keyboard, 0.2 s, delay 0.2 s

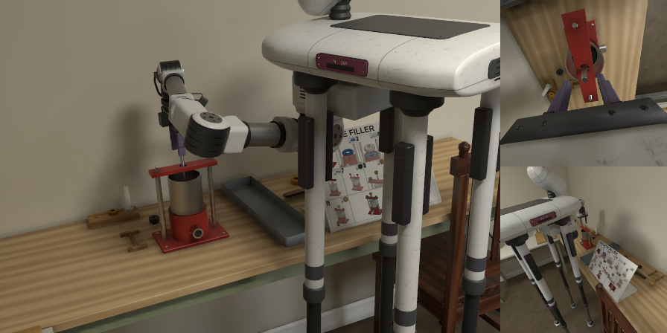R -239 604 1638, 0 100 1, 43 1 -90, 49. Base. Camera 894, -2 38 93, 100 5 0

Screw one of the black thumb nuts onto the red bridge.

> a33 f7 w7 q14 z2
